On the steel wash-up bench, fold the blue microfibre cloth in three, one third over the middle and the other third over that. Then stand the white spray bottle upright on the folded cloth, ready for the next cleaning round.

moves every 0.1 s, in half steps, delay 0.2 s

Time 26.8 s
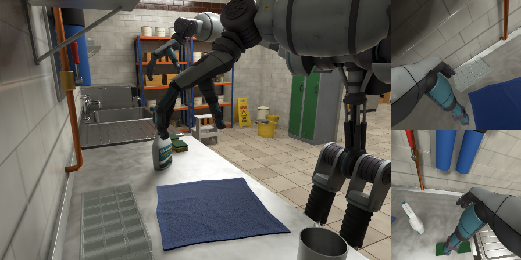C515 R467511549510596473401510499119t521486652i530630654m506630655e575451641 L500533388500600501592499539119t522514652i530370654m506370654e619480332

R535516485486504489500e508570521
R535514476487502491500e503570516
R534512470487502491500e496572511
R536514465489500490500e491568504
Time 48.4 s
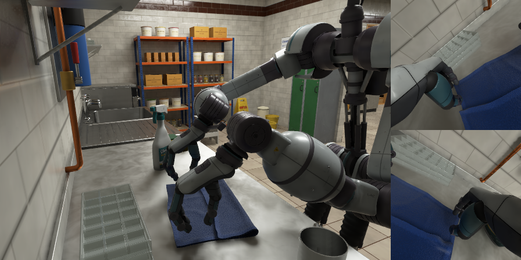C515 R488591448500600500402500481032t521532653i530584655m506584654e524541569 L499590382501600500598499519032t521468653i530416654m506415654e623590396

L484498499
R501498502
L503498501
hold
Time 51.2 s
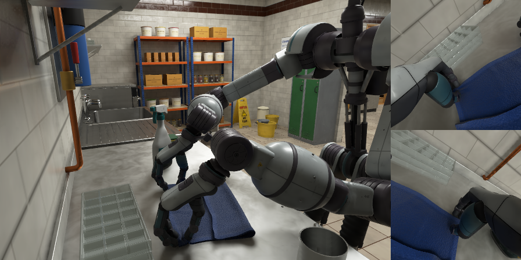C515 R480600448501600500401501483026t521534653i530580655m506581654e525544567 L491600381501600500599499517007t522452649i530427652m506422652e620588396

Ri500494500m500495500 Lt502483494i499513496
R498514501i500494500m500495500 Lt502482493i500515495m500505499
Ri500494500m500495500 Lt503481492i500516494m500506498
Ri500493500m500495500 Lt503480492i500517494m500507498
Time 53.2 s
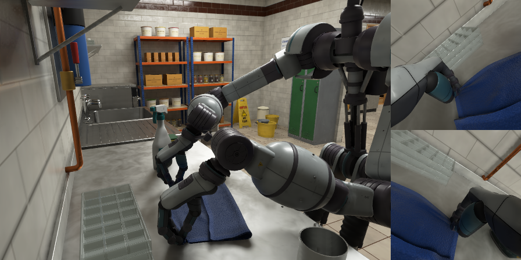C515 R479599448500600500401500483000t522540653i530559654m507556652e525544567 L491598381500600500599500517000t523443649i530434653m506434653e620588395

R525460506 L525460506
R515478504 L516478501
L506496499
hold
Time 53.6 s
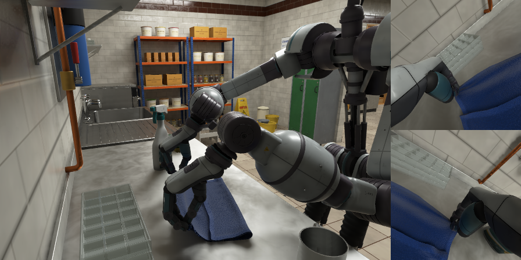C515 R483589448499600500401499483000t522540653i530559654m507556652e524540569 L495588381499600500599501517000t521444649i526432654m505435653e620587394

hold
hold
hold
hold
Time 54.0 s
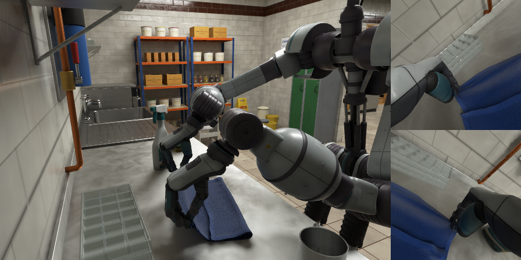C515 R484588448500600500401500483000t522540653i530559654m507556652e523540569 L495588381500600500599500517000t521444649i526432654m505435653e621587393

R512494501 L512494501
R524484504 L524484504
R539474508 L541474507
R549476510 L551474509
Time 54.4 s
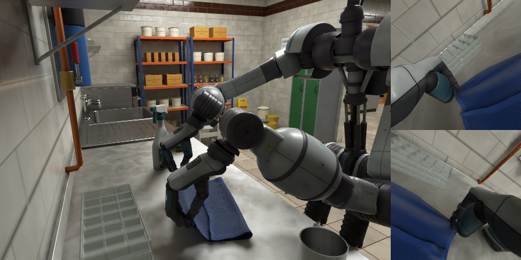C515 R484588448500600500401500483000t522540653i530559654m507556652e523540569 L496587381500600500599500517000t521444649i526432654m505435653e621587393

R555488509e502500508 L557484508
R555504509e504504509 L560502509
R555520509 L560520509
R554526510 L555528509
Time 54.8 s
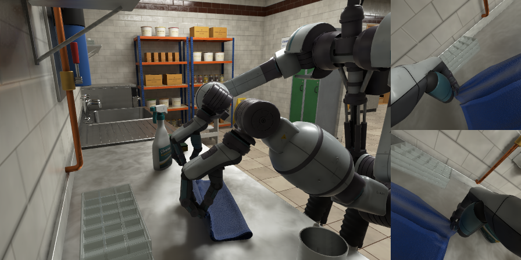C515 R494583450499600500401499483000t522540653i530559654m507556652e524540571 L506582383499600500599501517000t521444649i526432654m505435653e626589392

R551530509 L553530508
R546532507 L548532508
R534534506 L536534505
R521534503 L521536503
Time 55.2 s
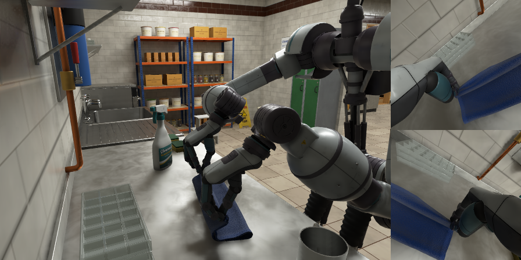C515 R505587452500600500401500483000t522540653i530559654m507556652e526543572 L517587385499600500599501517000t521444649i526432654m505435653e638593393

R510530502e505506502 L512532501
R505524502 L507526501
R503512501
hold
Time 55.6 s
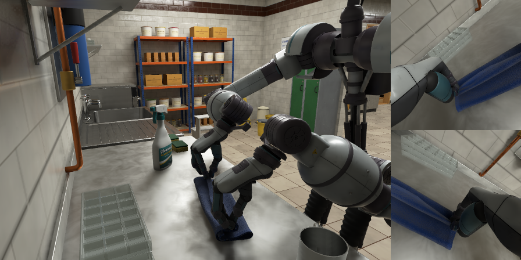C515 R510593453500600500401500483000t522540653i530559654m507556652e528547573 L522592386500600500599500517000t521444649i526432654m505435653e646596394

R500502500
L500502500
hold
hold
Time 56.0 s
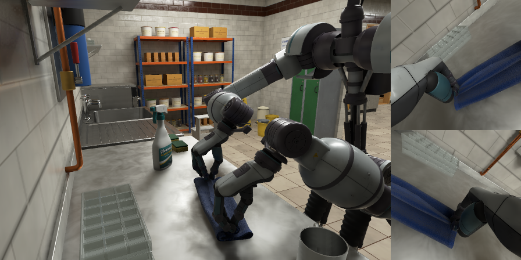C515 R510595453500600500401500483000t522540653i530559654m507556652e529547573 L523595386500600500599500517000t521444649i526432654m505435653e647596395

L500500500
R500498500
L498500501
hold
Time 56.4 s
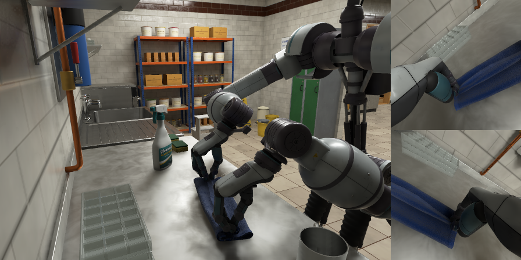C515 R510595453500600500401500483000t522540653i530559654m507556652e529547573 L523595386500600500599500517000t521444649i526432654m505435653e647596395

L500500500
hold
R503500501t503529489i498484492m500497498 L503500501t504481492i503519492m501505497
R505500502t501509496i499508501m499515502 L505500502t502498499i503507497m501496500
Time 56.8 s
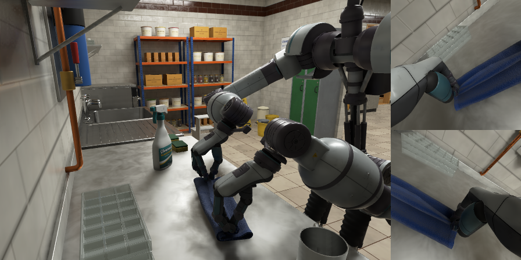C515 R510595453500600500401500483000t522540653i530559654m507556652e529547573 L523595386500600500599500517000t521444649i526432654m505435653e647596395

R510502502t499486501i500530502m499532504 L512500501t501518503i502491500m501485501
R515502504t500476501i500535501m499536502 L516500501t500525504i501485501m500483502
R521500503t500473502i500529500 L521500503t501523503i501484501m500485502
R529498504t500486500i500516498m500515499 L529500504t500512501m500493501
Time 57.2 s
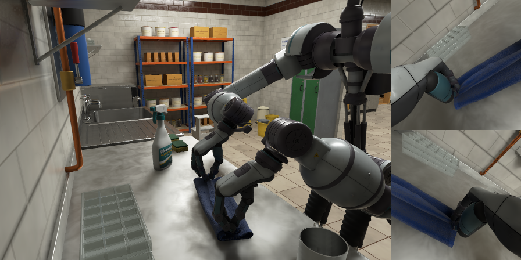C515 R511595453500600500401500483007t522542651i530569655m506570654e529547573 L524594386500600500599500517000t521447650i529431653m506430653e648596395

R538498504i500506499 L537500507t500503500i500497500
R546498507 L546498507
R551498509e504508500 L553496508
R556496511e504506498 L557496508e546508509
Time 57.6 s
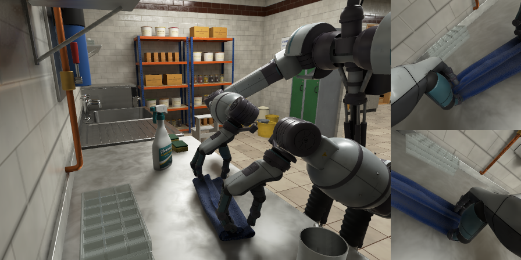C515 R516595454500600500401500483059t522517653i530598654m506597654e530549574 L529594387500600500599500517032t522468653i530416654m506415655e653597395

R556486511e502506495 L558488510
R555476509e500506491 L554476510
R536462509499502498500 L538472506
R504450513496506500500 L521478501
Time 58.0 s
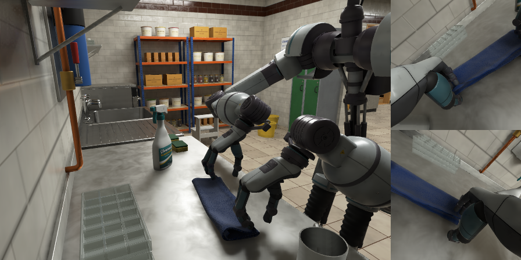C515 R528593456500600500401500483062t522517653i530599654m506599654e531550574 L541593389500600500599500517032t521468653i529416654m506415655e663599397

R475434521492510502500 L506482499
R458416527487514502500e488462530 L502480499
R453404532487516500500e487456533 L501476497
R454400533487518500500e489456532 L503476496
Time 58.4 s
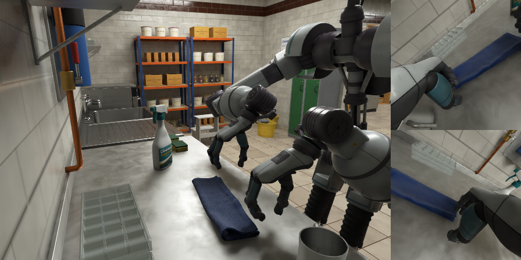C515 R530583459499600496401498487062t522517653i530599654m506599654e530549575 L546588390500600500599500517032t521468653i529416654m506415655e665599395

R455398531486518502500e490458529 L505476497
R453400532486518502500e492458529 L505476497
R453400532486516502500e491458527 L503476496
R454400533486516502500e492458524 L503476496
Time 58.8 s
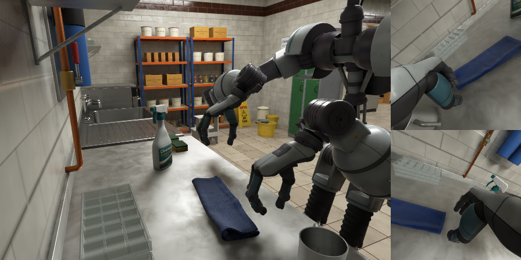C515 R520563465497599486400497499062t522517653i530599654m506599654e528540582 L547583389500600500599500517032t521468653i529416654m506415655e663598393

R452404534484518503500e493456528 L504476498
R445408538481522502500e493434541 L505474497
R439418543481522502500e502434550 L505474496
R431434546484520503500e512452552 L506478495
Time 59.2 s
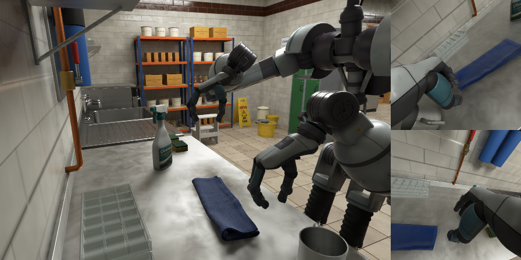C515 R511543471493597476401496512062t522517653i530599654m506599654e526531588 L548578389500600500599500517032t521468653i529416654m506415655e660597392

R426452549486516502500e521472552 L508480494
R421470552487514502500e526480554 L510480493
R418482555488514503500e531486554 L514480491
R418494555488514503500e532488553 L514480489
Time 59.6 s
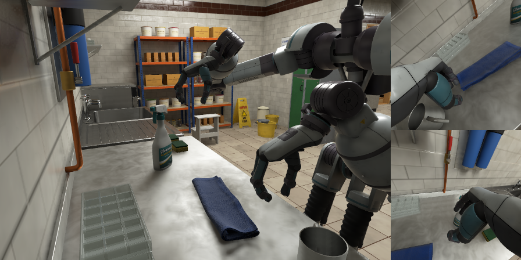C515 R497528480488593466404497526062t522517653i530599654m506599654e528520598 L549573388500600500599500517032t521468653i529416654m506415655e658595390

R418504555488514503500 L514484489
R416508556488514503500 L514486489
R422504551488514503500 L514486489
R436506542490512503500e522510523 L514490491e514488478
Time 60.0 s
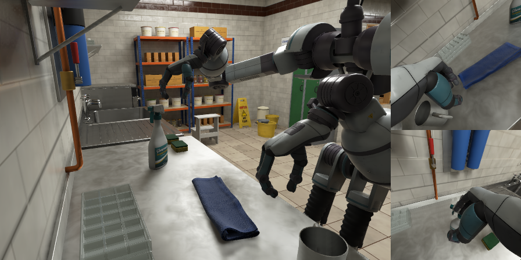C515 R479526490484590460406499535062t522517653i530599654m506599654e534518609 L552570386500600500599500517032t521468653i529416654m506415655e658595387

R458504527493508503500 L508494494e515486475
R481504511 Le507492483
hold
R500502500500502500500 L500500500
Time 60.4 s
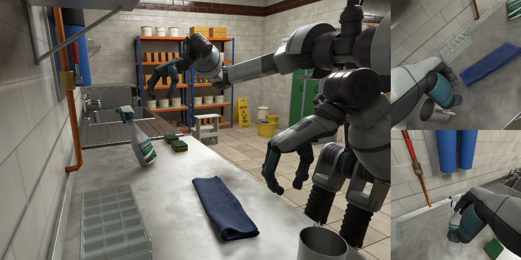C515 R466527499479587455410500543062t522517653i530599654m506599654e539519614 L555567384500600500599500517032t521468653i529416654m506415655e660593384

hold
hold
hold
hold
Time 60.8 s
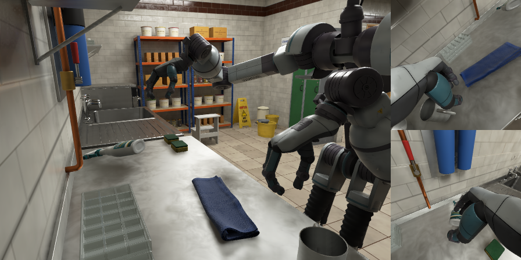C515 R465527499478587455410500544062t522517653i530599654m506599654e539519614 L555567384500600500599500517032t521468653i529416654m506415655e660592383

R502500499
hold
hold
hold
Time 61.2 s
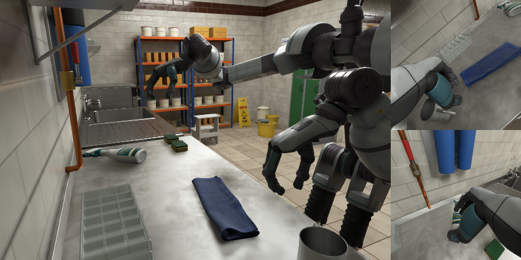C515 R465527499478587455410500544062t522517653i530599654m506599654e539519614 L555567384500600500599500517032t521468653i529416654m506415655e660592383

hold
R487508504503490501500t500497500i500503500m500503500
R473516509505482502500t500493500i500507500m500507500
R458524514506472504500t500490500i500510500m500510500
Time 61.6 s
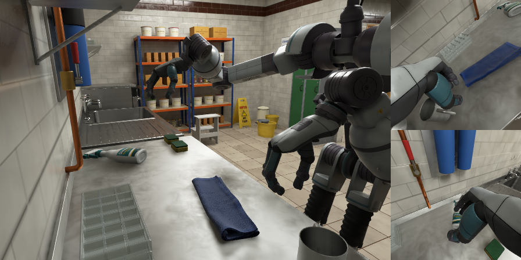C515 R465527499478587455410500544062t522517653i530599654m506599654e539519614 L555567384500600500599500517032t521468653i529416654m506415655e660592383

R448528516507466505500t500489500i500511500m500511500
R444530518509464505500t500489500i500511500m500511500
R443532521509464505500t500489500i500511500m500511500
R444530518509464505500t500489500i500511500m500511500
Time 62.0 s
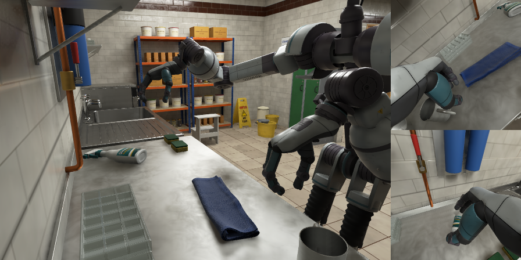C515 R458532501485588456404497527081t521507653i530609655m506609654e542518618 L555567384500600500599500517032t521468653i529416654m506415655e660592383

R444532518507464505500t500489500i499507501m500511500
R444530518507464505500t500489499i499506500m500511500
R444532518509462505500i500506499
R443530516509462505500
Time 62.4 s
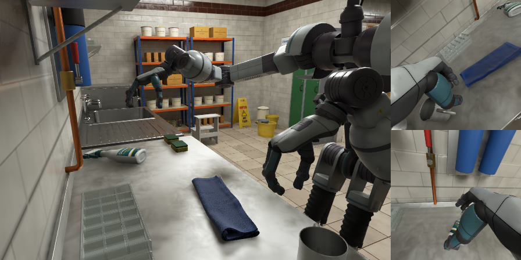C515 R447538505493591459400493501110t521493653i530624655m506623654e543518620 L555567384500600500599500517032t521468653i529416654m506415655e660592383

R443532516509464505500
R444532518507466505500
R446530517507464505500
R446530517509464505500
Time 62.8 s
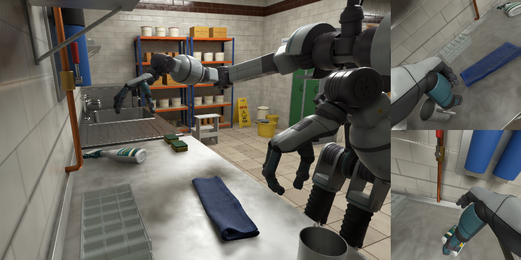C515 R436545509501593464404491474119t521486652i530629654m506630654e540519616 L555567384500600500599500517032t521468653i529416654m506415655e660592383

R448530516510464506500
R451528515510464506500e468502453
R457526512511464504500e467500449
R466520508511464504500
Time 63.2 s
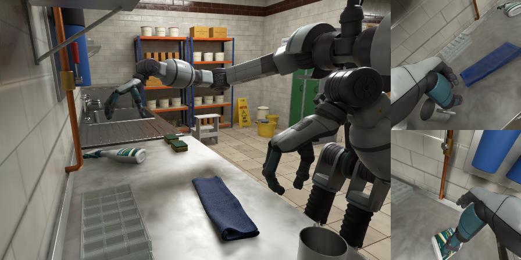C515 R425551512507595471414490450119t521486652i530629654m506630654e535521608 L555567384500600500599500517032t521468653i529416654m506415655e660592383

R474528506511464504500
R472534507510464506500
R469548508510464506500
R476568505509464505500
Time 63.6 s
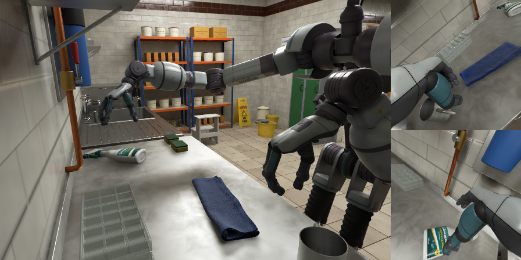C515 R419556514510597478428492431119t521486652i530629654m506630654e528522597 L555567384500600500599500517032t521468653i529416654m506415655e660592383

R487576502511464504500
R497576499512464506500
R503566496512466506500
R505552497509470505500
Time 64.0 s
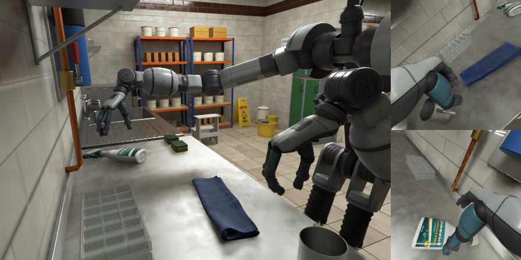C515 R414567516511598486448494415119t521486652i530629654m506630654e522524584 L555567384500600500599500517032t521468653i529416654m506415655e660592383

R505540497508476503500
R504524498504486500500
hold
hold
